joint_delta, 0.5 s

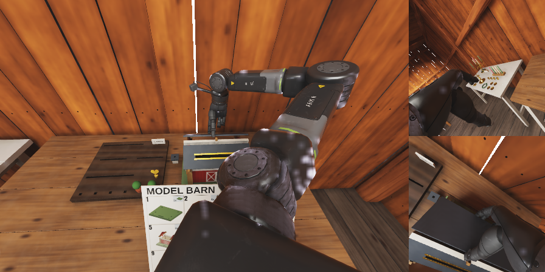R joints 63 113 -74 104 -80 76 -122, 216 -547 995, -21 59 -78, 34 -71 -62, 89, tips 13 -3 125, 25 101 126, 5 102 125, -10 40 66, -21 39 59. L joints 127 92 -85 122 85 -63 26, 405 367 1288, 49 -8 -87, -85 15 -50, 89, tips 15 6 124, 23 -97 127, 7 -99 126, -10 -40 66, -21 -39 60. Torso joints 339. Base. Head -64 42. Camera 31 -76 1437, 32 -67 -67, -90 -43 1

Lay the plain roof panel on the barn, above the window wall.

R494495485500495479501486t501521501i501490502m500489500r500500500l500500500 L500500500500500500500501t500500500i500496498m500499500r500500500l500500500 B500500500 E501500
